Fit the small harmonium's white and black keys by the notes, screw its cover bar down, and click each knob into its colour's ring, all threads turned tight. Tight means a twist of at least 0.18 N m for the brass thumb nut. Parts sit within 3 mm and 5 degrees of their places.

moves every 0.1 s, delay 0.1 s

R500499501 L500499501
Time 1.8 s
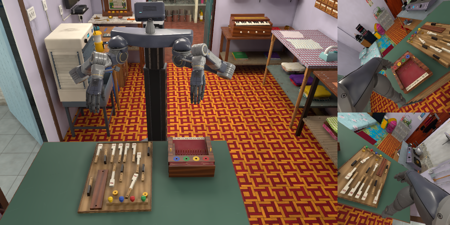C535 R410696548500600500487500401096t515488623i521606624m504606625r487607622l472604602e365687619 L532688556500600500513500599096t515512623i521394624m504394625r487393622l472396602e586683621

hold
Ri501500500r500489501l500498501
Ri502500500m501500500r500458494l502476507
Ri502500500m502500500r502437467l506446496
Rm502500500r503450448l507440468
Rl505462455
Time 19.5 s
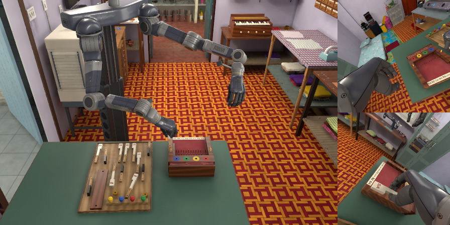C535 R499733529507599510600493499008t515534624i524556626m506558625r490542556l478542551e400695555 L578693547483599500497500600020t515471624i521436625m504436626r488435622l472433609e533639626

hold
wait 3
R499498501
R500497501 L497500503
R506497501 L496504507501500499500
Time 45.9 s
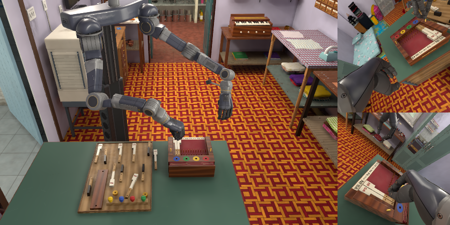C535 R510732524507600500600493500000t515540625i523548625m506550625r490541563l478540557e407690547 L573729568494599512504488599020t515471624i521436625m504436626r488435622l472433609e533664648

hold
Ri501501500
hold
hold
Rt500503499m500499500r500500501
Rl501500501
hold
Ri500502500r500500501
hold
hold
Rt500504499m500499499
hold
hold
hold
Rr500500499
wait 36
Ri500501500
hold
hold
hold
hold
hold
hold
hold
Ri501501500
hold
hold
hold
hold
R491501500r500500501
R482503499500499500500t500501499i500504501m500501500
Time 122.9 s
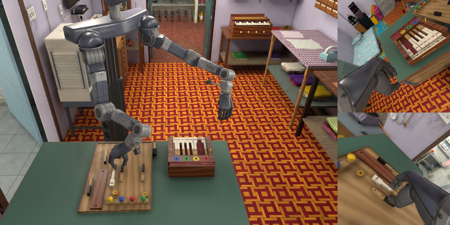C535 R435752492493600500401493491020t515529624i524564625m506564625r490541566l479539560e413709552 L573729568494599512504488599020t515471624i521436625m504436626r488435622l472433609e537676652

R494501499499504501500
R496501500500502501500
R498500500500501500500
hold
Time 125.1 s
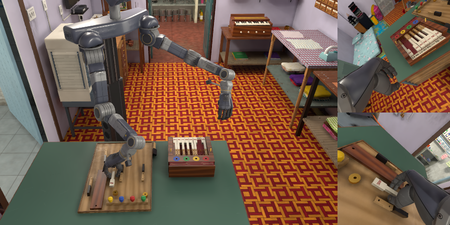C535 R428765490493600500400493497020t515529624i524564625m506564625r490541566l479539560e412710553 L573729568494599512504488599020t515471624i521436625m504436626r488435622l472433609e537676652

Rt500504500i500495500m500495500
Rt500504500i500495500m500495500
Rt500504500i500495500m500495500
Rt500499500m500497500
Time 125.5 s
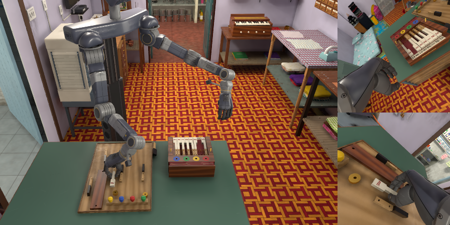C535 R428765490493600500400493497011t515533624i524558626m506559626r490541566l479539560e412710553 L573729568494599512504488599020t515471624i521436625m504436626r488435622l472433609e537676652

Rt500505499i499498499m500498499l500500499
Rt501510497i499497498m499497498r500500497l500500498
Rt501514495i499496498m499496497l501500497
R499498500t501513496i499495498r500500497
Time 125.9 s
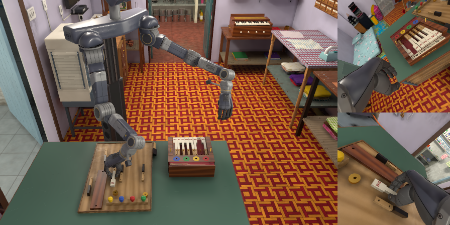C535 R428765490493600500400493497009t515533625i524557625m506557626r490541565l479539559e412710553 L573729568494599512504488599020t515471624i521436625m504436626r488435622l472433609e537676652

R499495500i499493498m500493497r500500497l501501497
R499489501r500500497
R500482502r500500497l500500498
R505475503500496500500m500494498r500500497l500500498
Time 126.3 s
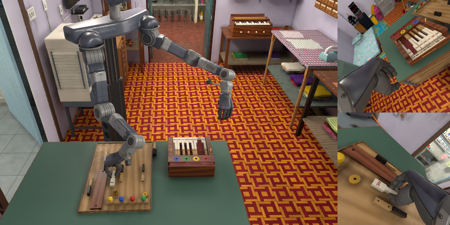C535 R428762490493600500400493497008t515534624i524557625m506557625r490540561l479540555e412710553 L573729568494599512504488599020t515471624i521436625m504436626r488435622l472433609e537676652

R512470505500490500500
R524472511500480500500t501513496r500501497l500501498
R534477515500472500500
R539480517500469500500
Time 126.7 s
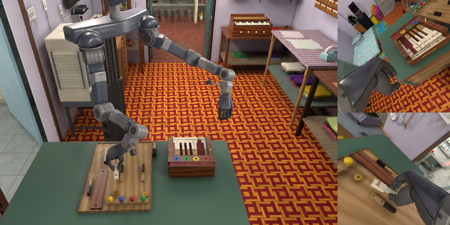C535 R434751492493600499402493481008t515534624i524556625m507557626r490541558l479540553e411711555 L573729568494599512504488599020t515471624i521436625m504436626r488435622l472433609e537676652

R540481517500468500500m499494497r499501499l500501499
R539481516500468500500e500500501
R539481516500468500500e500499499
R539483516500468500500r500502499l500501499e502499499
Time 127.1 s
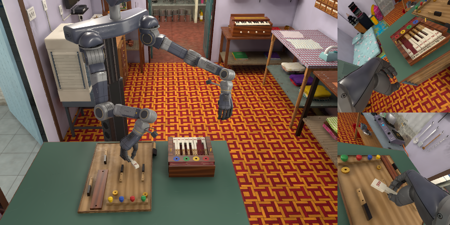C535 R452742498494600496422493438007t515534624i524557626m506557625r490542557l478541551e411712558 L573729568494599512504488599020t515471624i521436625m504436626r488435622l472433609e537676652

R539485516500468500500e502500499
R539487516500469499500e502499498
R539488516500469499500
R538490516500468499500
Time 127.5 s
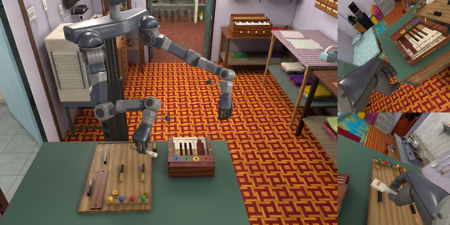C535 R470736504497600493461492408007t515534624i524557626m506557625r490543556l478542551e412712557 L573729568494599512504488599020t515471624i521436625m504436626r488435622l472433609e537676652

R538493516500468500500
R539496516501468500500
R539498515501468499500
R538499515500468499500
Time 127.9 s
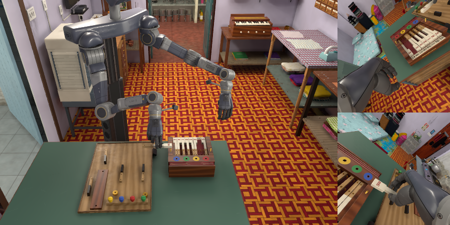C535 R488733511500600493508493401007t515534624i524557626m506557625r490543556l478542551e413711556 L573729568494599512504488599020t515471624i521436625m504436626r488435622l472433609e537676652

R538499515500468499500e505493489
R539499515500468499500e507491486
R539500515500468499500e510489485
R539500515501468499500
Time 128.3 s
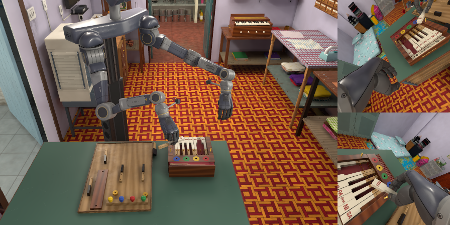C535 R506732517503600494554493416007t515534624i524557626m506557625r490543556l478542551e415708552 L573729568494599512504488599020t515471624i521436625m504436626r488435622l472433609e537676652

R538499515501468499500
R538499515500468499500
R539500515500469499500
R538500514501469500500
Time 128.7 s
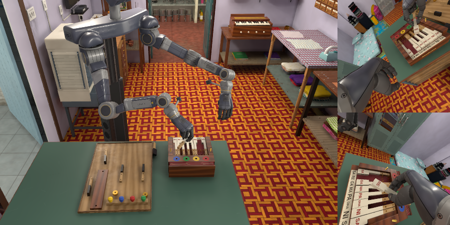C535 R524733523506600496588493452007t515534624i524557626m506557625r490543556l478542551e422702545 L573729568494599512504488599020t515471624i521436625m504436626r488435622l472433609e537676652

R535501513501471500500
R526505509501479499500
R516511506501487499500
R507516503501493499500
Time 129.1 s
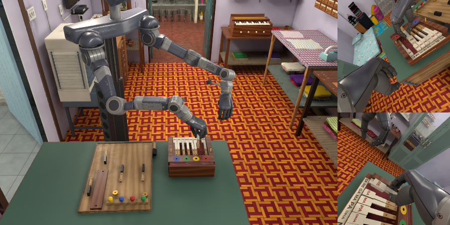C535 R540734529506600499599494491007t515534624i524557626m506557625r490543556l478542551e433693541 L573729568494599512504488599020t515471624i521436625m504436626r488435622l472433609e537676652

R502518502500497499500
R499518501
R498514500
R498508499
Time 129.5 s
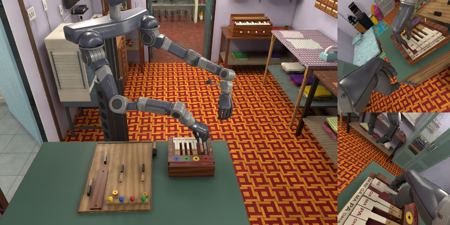C535 R542742530507600500600493498007t515534624i524557626m506557625r490543556l478542551e436693543 L573729568494599512504488599020t515471624i521436625m504436626r488435622l472433609e537676652

hold
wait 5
R499499501
Rt502513496
hold
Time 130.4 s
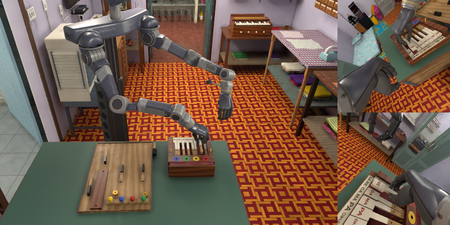C535 R542744529507600500600493498007t515534624i524557626m506557625r490543556l478542551e436693544 L573729568494599512504488599020t515471624i521436625m504436626r488435622l472433609e537676652

R499500501500500499500
R499501501501500498500
R498502500501500498500
R498502500
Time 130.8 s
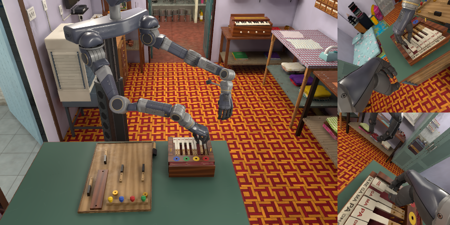C535 R542744530508600500600492498007t515534624i524557626m506557625r490543556l478542551e436694544 L573729568494599512504488599020t515471624i521436625m504436626r488435622l472433609e537676652

R499502500
R499503501
R499503501
R498503501
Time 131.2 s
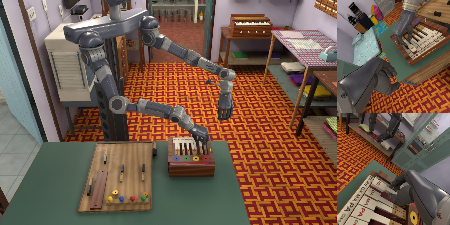C535 R542746529509600501600491498007t515534624i524557626m506557625r490543556l478542551e436694545 L573729568494599512504488599020t515471624i521436625m504436626r488435622l472433609e537676652

R498502500
R498503500
R499503501
R499502501
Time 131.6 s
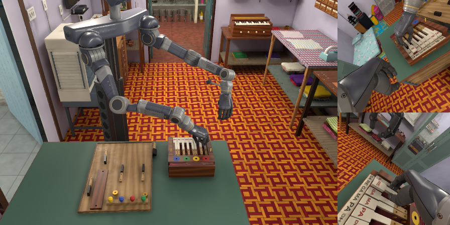C535 R542748529509600501600491498007t515534624i524557626m506557625r490543556l478542551e436694545 L573729568494599512504488599020t515471624i521436625m504436626r488435622l472433609e537676652

hold
hold
R498500501t501510497i499495498m500496498
Rt500504499i499498499m500498499
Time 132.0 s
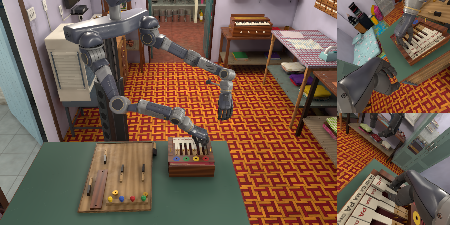C535 R542748529509600501600491498007t515534624i524557626m506557625r490543556l478542551e436694545 L573729568494599512504488599020t515471624i521436625m504436626r488435622l472433609e537676652

Rt500499500i500501500m500501500
R499497501t500498500i500502500m500502500
R499491501t500497500i500503500m500503500
R498483500t500496500i500504500m500504500e500494493
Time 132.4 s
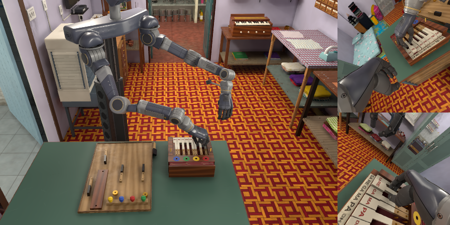C535 R542748530509600501600491498011t515532625i524558626m506558626r490543556l478542551e436695545 L573729568494599512504488599020t515471624i521436625m504436626r488435622l472433609e537676652

R496472499i500506500m500505500r500499502l500499501
R493465498t500499500i500504500r500498506l501498505
R480471494r500499504l500498504
R466480489r500498506l501498506
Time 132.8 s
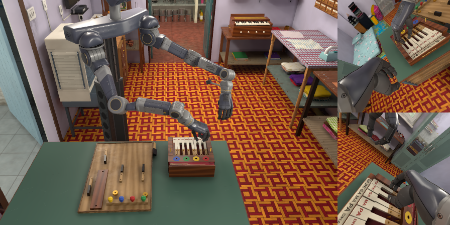C535 R541738529509600500600491498020t515529624i524564625m507563625r490542558l478541552e434693542 L573729568494599512504488599020t515471624i521436625m504436626r488435622l472433609e537676652

R456491485500499500500r500499505
R452497483l501500504
R450500483500499501500r500500502l500500502
R450500484e465512502
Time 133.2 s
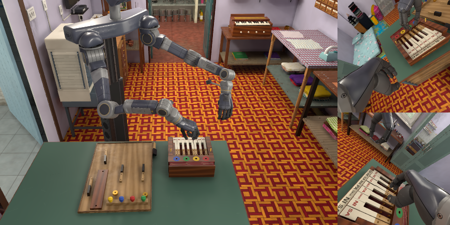C535 R524732524510600500600490499020t515529624i524564625m507564625r490541565l479539558e419699540 L573729568494599512504488599020t515471624i521436625m504436626r488435622l472433609e537676652

R451501484
R451502483500499501500r500500501
R451504483
R451506483
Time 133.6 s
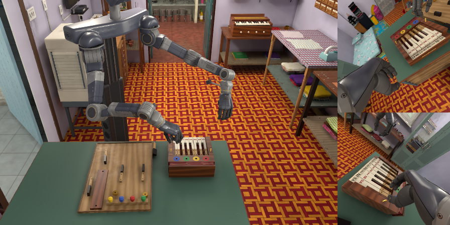C535 R502733517509600500600491499020t515529624i524564625m507564625r490541566l478539559e404705544 L573729568494599512504488599020t515471624i521436625m504436626r488435622l472433609e537676652

R451509483500499501500
R451511484
R452513484500499501500
R453514484e482504512
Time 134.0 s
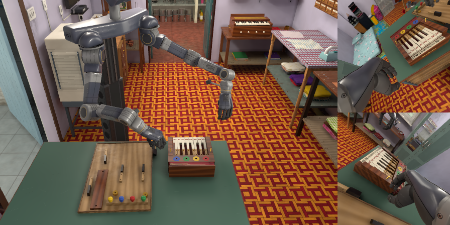C535 R481736510508600500600492500020t515529624i524564625m507564625r490541566l478539559e393710553 L573729568494599512504488599020t515471624i521436625m504436626r488435622l472433609e537676652

R454516484501499501500
R455518485
R456518486
R459516487
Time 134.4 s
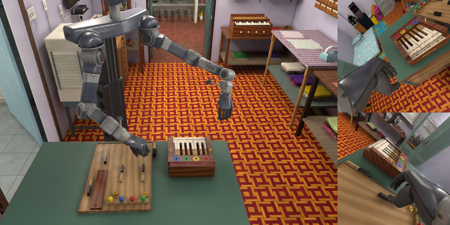C535 R458745502508600501600492501020t515529624i524564625m507564625r490541566l478539559e385713561 L573729568494599512504488599020t515471624i521436625m504436626r488435622l472433609e537676652

R467513489499499501500
R475510492
R483506495
R490503497
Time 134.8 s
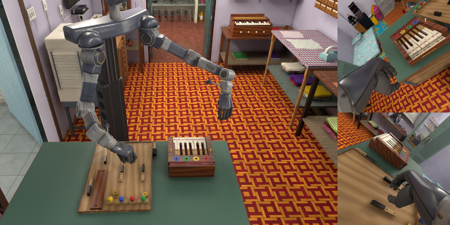C535 R445750499507600500600493502020t515529624i524564625m507564625r490541566l478539559e383713562 L573729568494599512504488599020t515471624i521436625m504436626r488435622l472433609e537676652

R494502498
R496501499
R497500500
hold
